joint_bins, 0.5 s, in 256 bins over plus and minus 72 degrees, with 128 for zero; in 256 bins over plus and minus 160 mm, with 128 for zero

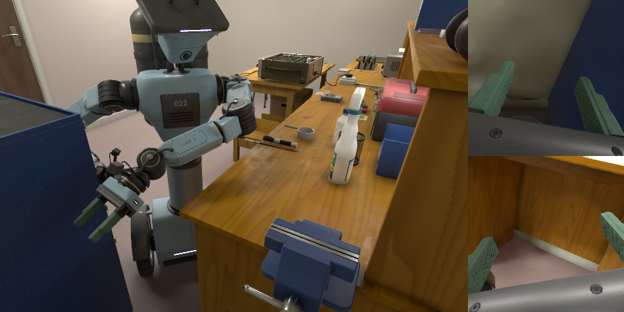R joints -49 50 -6 134 -37 37 -146, 181 -131 669, 33 94 4, 85 -32 42, 110. L joints 90 -9 -105 65 41 -21 -119, 551 -266 767, 52 -74 -42, -82 -57 -1, 66. Torso joints 29. Camera 1091 -72 1209, -85 24 -47, 27 96 1

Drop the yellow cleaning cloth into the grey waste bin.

done
